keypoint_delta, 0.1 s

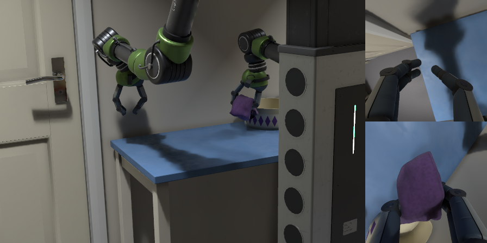R 184 428 1907, -45 87 22, -82 -49 28, 6, tips 0 -14 144, 12 9 146, -12 8 147. L -188 402 1806, -9 98 17, 99 8 7, 20, tips 0 19 146, 12 -18 147, -12 -18 147. Camera 528, -1 24 97, 100 3 0

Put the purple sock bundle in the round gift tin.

R517490537516507488522517478t500526486i500480489m500476487 L500500500496500500504500500t500500500i500500501m500499500
